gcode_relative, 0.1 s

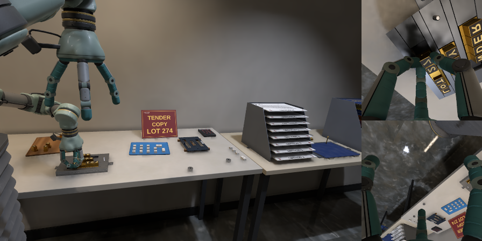R 420 -166 411, 0 0 -100, 0 100 0, 142, tips 0 -82 147, 71 41 147, -71 41 147. L 363 280 40, 2 10 -100, 17 98 10, 10, tips 0 24 149, 6 -5 145, -6 -5 145. Base. Camera 415 -653 519, 42 86 -29, 90 -43 6

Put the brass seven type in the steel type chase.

T2 G91 G1 X0.0 Y0.0 Z0.0 A0.0 B0.0 C0.0 S0.0
